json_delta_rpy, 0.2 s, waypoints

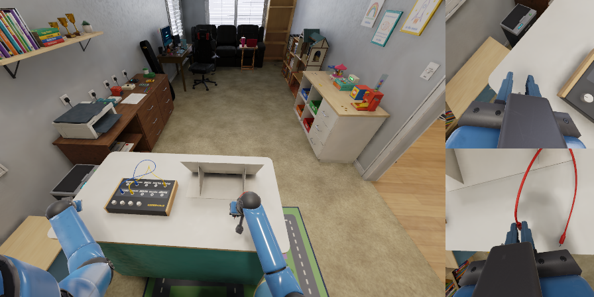R 495 -39 101, 27 19 -94, 5 -98 -19, 10. L 465 740 137, 43 56 -71, 51 -80 -33, 30. Base. Camera 89 -6 887, 74 5 -67, 6 -100 -1

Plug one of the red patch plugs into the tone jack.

{"right": {"position": {"x": 1.9, "y": 5.6, "z": -0.8}, "rotation": {"roll": -0.5, "pitch": 0.1, "yaw": 0.0}, "grip": 0.00}, "left": {"position": {"x": 2.0, "y": 5.9, "z": -6.1}, "rotation": {"roll": -0.4, "pitch": 0.1, "yaw": 0.0}}, "base": {"forward": 15.0, "left": 46.6, "turn_left": 0.0}}
